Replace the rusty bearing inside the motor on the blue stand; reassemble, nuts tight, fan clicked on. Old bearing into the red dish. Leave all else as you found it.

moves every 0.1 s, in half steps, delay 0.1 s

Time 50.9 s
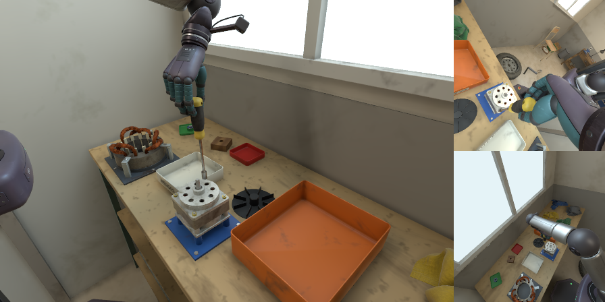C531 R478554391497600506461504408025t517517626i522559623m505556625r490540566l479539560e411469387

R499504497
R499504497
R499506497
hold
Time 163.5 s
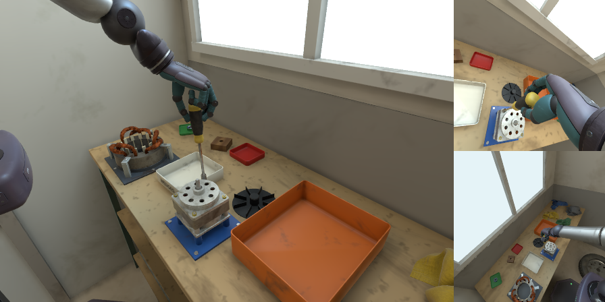C531 R479559392499600500595501530023t516528624i524567625m507566625r490542556l478541551e390452356

R501498498501426498500
R500500500500422500500e552530396
R498500499502400501500
R500498500502374501500
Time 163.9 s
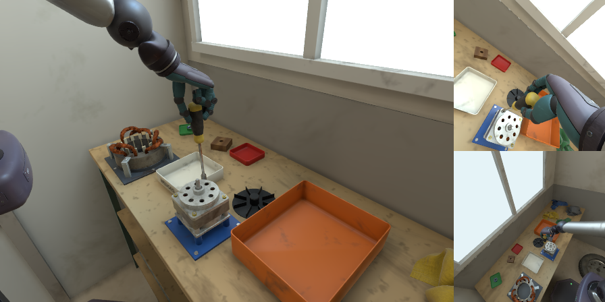C531 R479559392500600499577501563023t516528624i524567625m507566625r490542556l478541551e395455342

R501498498504350502500
R502498496504338502500t500517495r500501499
R501498494504334502500
R500498496502332501500
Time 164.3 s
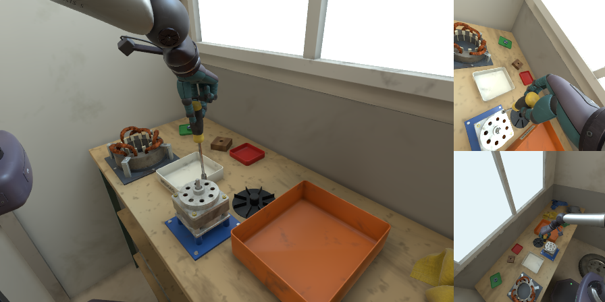C531 R479559393500600499514501599023t515528624i524567625m507566625r490542556l478541551e410467322

R498500495502332501500
R497502497499336502500
R497502497499354502500
R497502497497380503500
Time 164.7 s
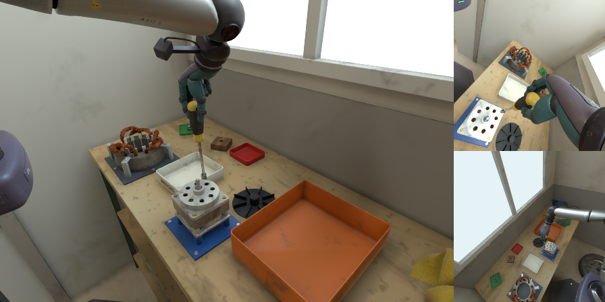C531 R480558392501600501434500575023t515528624i524567625m507566625r490543556l478541551e430485320

R496500498497420503500
R496500498
R496500498497480501500
hold
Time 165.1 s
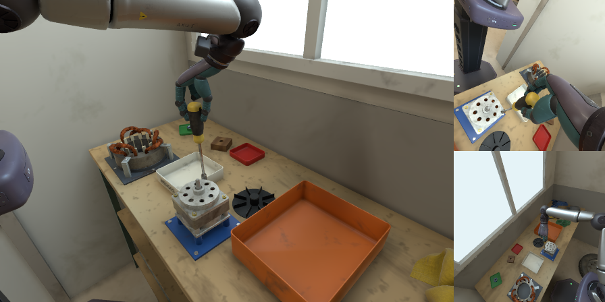C531 R479559392500600500409500541023t515528624i524567625m507566625r490543556l478541551e439492329

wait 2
Rt501513497i499493498m499494498
Rt500504499i500498499m500498499
Rt500499500i500501500m500501500
Rt500497500i500503500m500503500
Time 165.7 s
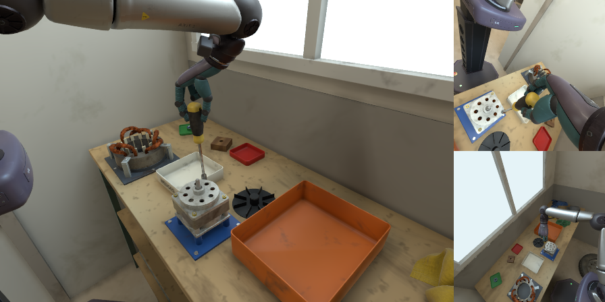C531 R479559392500600500408500539024t515528625i524567625m506566625r490543556l478541551e439493330

Rt500495500i500505500m500505500
Rt500493500i500506500m500506500r500498504l500500503
Rt500495500i500503500m500504500r500499503l500499503
Rt500498500r500498507l501498506
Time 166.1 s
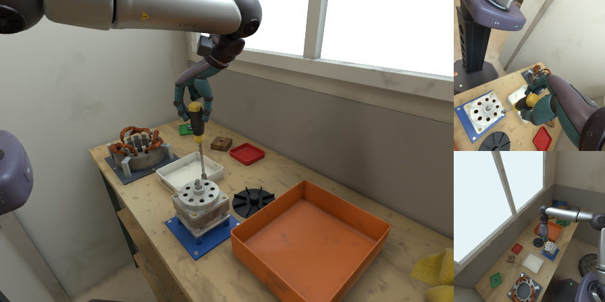C531 R479559392500600500408500540034t515523625i524572625m506571625r490542556l478541551e439493330

Rr500499504l500499504
Rl500500503
Rr500500502l500500502
hold
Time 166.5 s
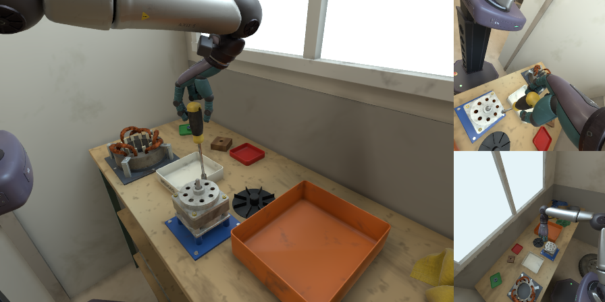C531 R479559392500600500408500540038t515521625i524573625m506573625r490540562l478540557e439493330

Rr500500502
Rr500500502l500500501
hold
hold
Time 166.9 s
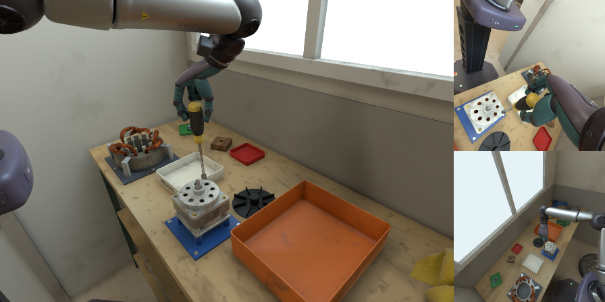C531 R479559392500600500408500540038t515521625i524573625m506573625r490540565l478540558e439493330

Rr500500501l501499501
hold
R497498501
hold
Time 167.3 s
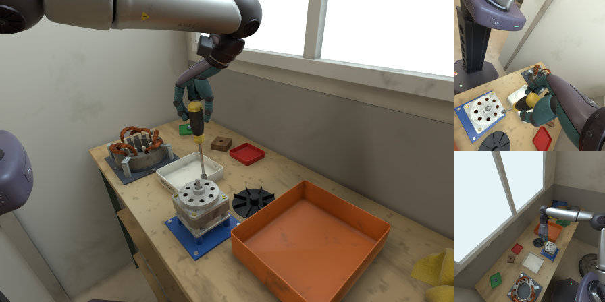C531 R479559392500600500408500540038t515521625i524573625m506573625r490540566l479539560e439493330

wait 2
R496500500t500506500i500495500m500495500
hold
Rt500506500i500495500m500495500
Rt500505500i500495500m500495500
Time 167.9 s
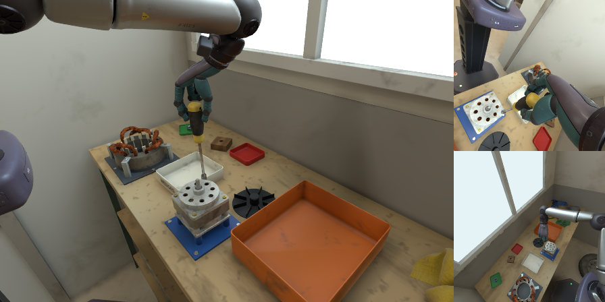C531 R479559392500600500408500539029t515525625i524569625m506569625r490540566l479539560e439493330

Rt500502500i500495500m500495500
Ri500499500m500499500
Rt501506498i499499499r500500499l500501499
Rm500500499r500500497l500500498
Rt501507498i499497499m500497499l500500497
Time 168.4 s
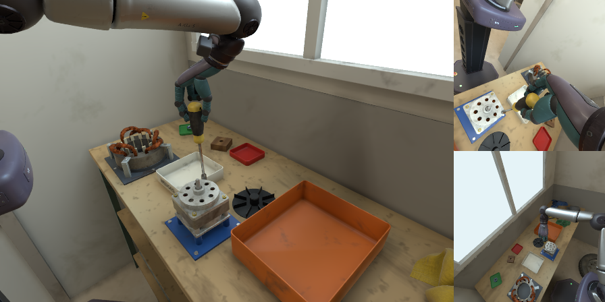C531 R479559392500600500408500540026t515526625i524567626m506567626r490540566l479539559e439493330

Rt500506499i500496499r500500497
hold
Rr499501498l500501498
hold
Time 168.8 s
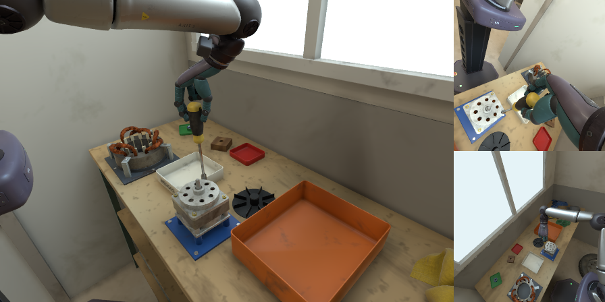C531 R479559392500600500408500540025t515527624i524567625m506567625r491540562l479539557e439493330

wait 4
R498496499
R498494499
R498492499
R497488501
R496486500
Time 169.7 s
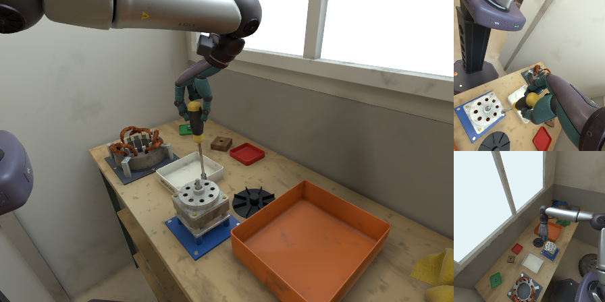C531 R479558392500600500408500540025t515527625i524567625m506567625r490541561l478540555e439492330

R496484500
R496484498
R498484499
hold
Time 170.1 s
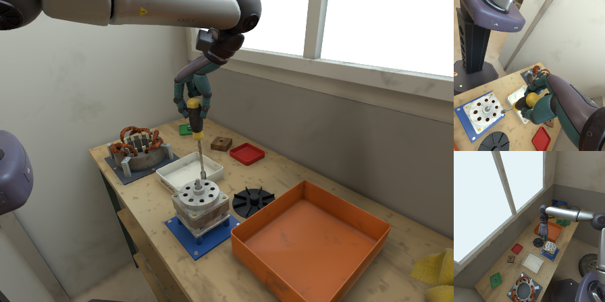C531 R479556392500600500408500539025t515527624i524567625m506567625r490541561l478540555e439492330

hold
hold
hold
R496488500500524500500t501508499i499496500m500496499
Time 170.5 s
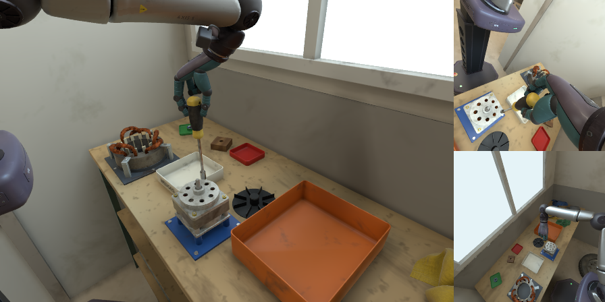C531 R479555392500600500408500540025t515527624i524567625m506567625r490541561l478540555e439491330

R496476500500554500500t501513497i499493499m500493498r500501499
R495466498500592500500t502519495i499490498m499491497r500501498l500501498
R492460494501622498500m499491496r500501497
R485468489501642498500t502519494l501501498
